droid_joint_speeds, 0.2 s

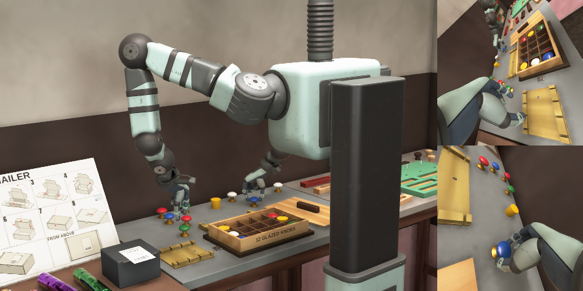R joints 92 23 22 79 -11 3 -64, 547 -169 810, -1 0 -100, 76 65 0, 20, tips 12 16 104, 12 61 105, 6 37 63, -8 34 55. L joints 124 33 -26 132 -43 9 -102, 323 262 911, 0 1 -100, -61 79 1, 23, tips 12 -15 104, 12 -64 105, 5 -36 62, -8 -34 55. Torso joints 823. Base. Camera -992 1035 1451, 80 -55 -22, -57 -82 -3

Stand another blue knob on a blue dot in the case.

[0.20, 0.07, 0.03, 0.22, 0.11, 0.01, -0.02, 0.94, 0.005, 0.014, 0.001, 0.002, -0.009, -0.002, 0.000, 0.000, -0.014, 0.000, 0.000, -0.013, -0.01, 0.01, 0.00, 0.00, 0.00, 0.01, -0.01, 0.72, 0.000, 0.000, 0.000, 0.000, 0.000, 0.000, 0.000, 0.000, 0.000, 0.000, 0.000, 0.000, 0.003, 0.000, 0.000, 0.00]
